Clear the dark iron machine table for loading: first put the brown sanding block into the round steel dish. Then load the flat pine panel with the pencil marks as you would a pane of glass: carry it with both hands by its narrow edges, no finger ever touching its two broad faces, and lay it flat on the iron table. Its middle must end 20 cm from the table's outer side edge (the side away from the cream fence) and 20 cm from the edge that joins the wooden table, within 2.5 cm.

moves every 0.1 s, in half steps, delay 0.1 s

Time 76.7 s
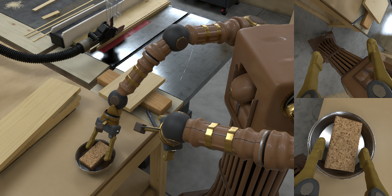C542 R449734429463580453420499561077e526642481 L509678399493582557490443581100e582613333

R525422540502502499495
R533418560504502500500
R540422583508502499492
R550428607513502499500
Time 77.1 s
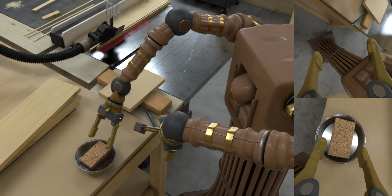C542 R452722435462581454421498561069e528629486 L509678399493582557490443581100e582613333

R556434626516504498492 L503498503
R558436638519504499500 L498496512504498500500
R560438642521504498492e539434527 L488494529508496503500
R561438644521504498500e543438521 L470488560517494504500
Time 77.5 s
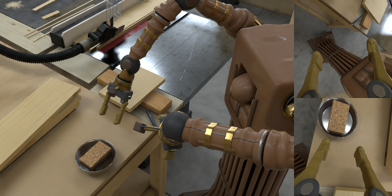C542 R461711455462584462422492562054e534611496 L509678400493581558489442581100e582613333

R561440644521504498493 L452484589525492507500
R561438644521504498500 L437478616532490509500
R561440644520504496492 L428476631537490511500
R562442643522504495500 L425472639539490510500
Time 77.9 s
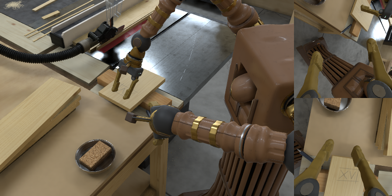C542 R470701478461588472423486562039e545597504 L500675414487573567488431572100e575614337

R563446645523504497493 L423472639539488512500
R564450647523504497500e536474505 L423472639539488512500
R565454649521504498492e532478509 L423472639539488512500
R566458650521504498500 L424472641541488511500
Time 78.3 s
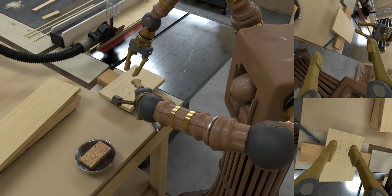C542 R480692501462591483424479561025e557587509 L487671437480556580489417555100e561619345

R564458651521504498492 L423472639541486511500
R566460650523504497500 L423472639541486511500
R566458650523504497495 L423470639541486511500
R566460650523504497500 L425470639541488511500
